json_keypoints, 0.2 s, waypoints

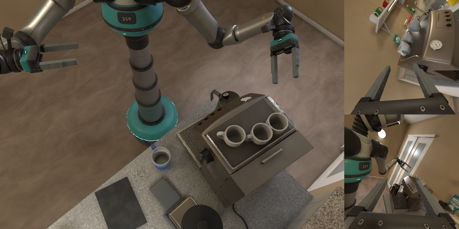R 311 -110 532, -27 96 -7, 90 28 33, 80. L 275 550 422, 98 1 -21, -16 -57 -81, 64. Camera 785 230 1165, -42 -5 -90, -8 100 -1
{"right": {"points": [343.2, -225.7, 540.2, 265.7, -124.3, 515.2, 355.8, -96.5, 548.6]}, "left": {"points": [157.9, 548.5, 447.4, 268.4, 526.2, 388.5, 282.2, 573.8, 456.4]}}

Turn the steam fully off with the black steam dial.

{"right": {"points": [343.5, -225.7, 540.0, 266.1, -124.4, 515.0, 356.1, -96.6, 548.4]}, "left": {"points": [157.3, 561.0, 408.3, 268.0, 540.4, 350.3, 282.5, 575.2, 422.0]}}
